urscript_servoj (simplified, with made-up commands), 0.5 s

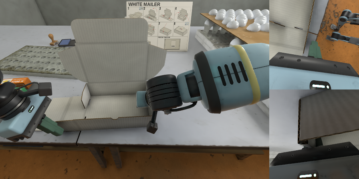R joints 147 15 -117 111 -117 62 -83, 558 -17 781, 56 9 -82, -16 99 0, 9. L joints 116 76 -73 136 -80 78 -21, 392 252 811, 5 -34 -94, -98 -17 0, 0. Torso joints 246. Base. Head 6 44. Camera 243 8 1149, 72 8 -69, 10 -99 0
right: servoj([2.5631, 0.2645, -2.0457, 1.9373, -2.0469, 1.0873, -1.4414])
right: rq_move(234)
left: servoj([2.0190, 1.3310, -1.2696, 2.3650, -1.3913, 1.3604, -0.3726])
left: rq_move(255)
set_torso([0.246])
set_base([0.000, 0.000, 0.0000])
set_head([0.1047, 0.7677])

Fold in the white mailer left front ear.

right: servoj([2.5588, 0.2634, -2.0514, 1.9417, -2.0673, 1.0892, -1.4258])
right: rq_move(255)
left: servoj([2.0611, 1.1745, -1.3238, 2.1199, -1.4049, 1.3819, -0.4636])
set_torso([0.245])
